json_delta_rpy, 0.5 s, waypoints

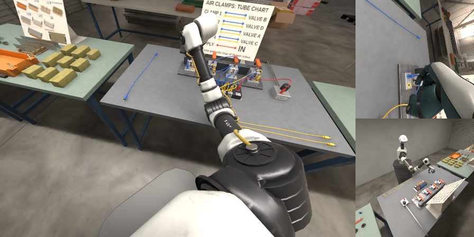R 546 -507 158, -5 -39 -92, 100 0 -5, 12, tips 17 28 107, 17 67 108, 7 43 74, -10 40 66, -22 39 59. Base. Camera 102 -51 503, 43 -38 -82, -59 -80 6

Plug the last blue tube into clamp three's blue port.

{"arm": {"position": {"x": 0.3, "y": 0.0, "z": -0.8}, "thumb": {"thumb_x": 0.6, "thumb_y": -0.8, "thumb_z": -0.1}, "index": {"index_x": -0.5, "index_y": -0.2, "index_z": 0.0}, "middle": {"middle_x": 0.0, "middle_y": 0.0, "middle_z": 0.1}, "ring": {"ring_x": -0.3, "ring_y": 0.5, "ring_z": 0.0}, "little": {"little_x": 0.3, "little_y": -0.1, "little_z": -0.1}}, "base": {"forward": 3.9, "left": -4.6, "turn_left": 9.2}}
